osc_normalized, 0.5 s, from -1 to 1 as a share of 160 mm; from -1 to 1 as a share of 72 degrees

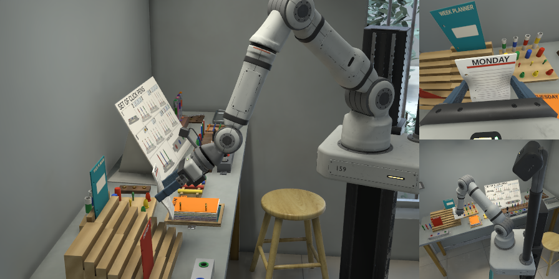R 556 -425 928, 41 -68 -61, -89 -44 -11, 95. Base. Camera 1723 303 1531, -85 -43 -32, -45 89 0

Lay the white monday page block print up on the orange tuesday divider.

[-0.401, -0.083, -0.144, 0.271, 0.075, 0.014, -0.71, 0.000, 0.000, 0.000]
